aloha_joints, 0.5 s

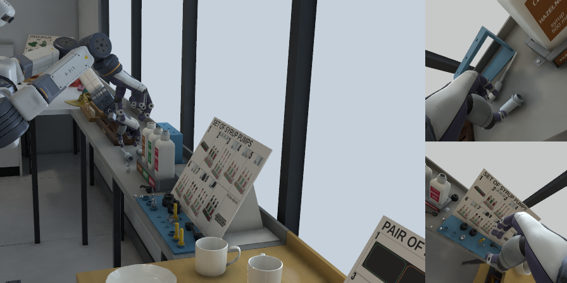R joints 97 93 -63 119 90 -87 26, 421 -425 313, 0 0 -100, 100 0 0, 38, tips 15 21 125, 23 73 125, 7 73 125, -10 40 66, -21 39 59. L joints 107 36 -124 114 51 -70 84, 552 174 69, 1 27 -96, -100 4 0, 21, tips 15 -22 124, 15 -72 125, 7 -43 74, -10 -40 66, -21 -39 60. Torso joints 632. Base. Camera 44 -1988 659, 36 90 -25, 93 -36 4
[1.870, 0.620, -2.164, 1.996, 0.885, -1.221, 1.465, 0.22, 0.015, -0.022, 0.124, 0.015, -0.072, 0.125, 0.007, -0.043, 0.074, -0.010, -0.040, 0.066, -0.021, -0.039, 0.060, 1.696, 1.617, -1.092, 2.077, 1.569, -1.518, 0.461, 0.39, 0.015, 0.021, 0.125, 0.023, 0.073, 0.125, 0.007, 0.073, 0.125, -0.010, 0.040, 0.066, -0.021, 0.039, 0.059, 0.632, 0.000, 0.000, 0.000]

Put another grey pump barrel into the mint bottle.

[1.872, 0.291, -2.246, 1.873, 0.958, -1.546, 1.425, 0.22, 0.015, -0.022, 0.124, 0.015, -0.072, 0.125, 0.006, -0.044, 0.074, -0.010, -0.040, 0.065, -0.021, -0.040, 0.059, 1.699, 1.614, -1.089, 2.076, 1.570, -1.523, 0.463, 0.39, 0.015, 0.021, 0.125, 0.023, 0.073, 0.125, 0.007, 0.073, 0.125, -0.010, 0.040, 0.066, -0.021, 0.039, 0.059, 0.631, 0.000, 0.000, 0.000]
